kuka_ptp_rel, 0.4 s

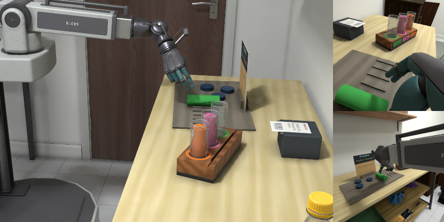R joints 0 85 37 -43 -62 114, 679 -116 99, 52 -1 -86, -2 -100 0, 67, tips 15 6 122, 24 89 123, 7 88 123, -8 32 78, -18 32 70. Torso joints 609. Base. Camera 605 -1795 668, 0 93 -38, 100 1 2

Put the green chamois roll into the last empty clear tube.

PTP_REL {A1 -0.03, A2 -1.02, A3 3.5, A4 -0.37, A5 0.72, A6 0.81}
GRIP(64.7)
SET_thumb({thumb_x 0.0, thumb_y 2.0, thumb_z 0.0})
SET_index({index_x 0.0, index_y -1.2, index_z -0.2})
SET_middle({middle_x 0.0, middle_y -4.2, middle_z 0.0})
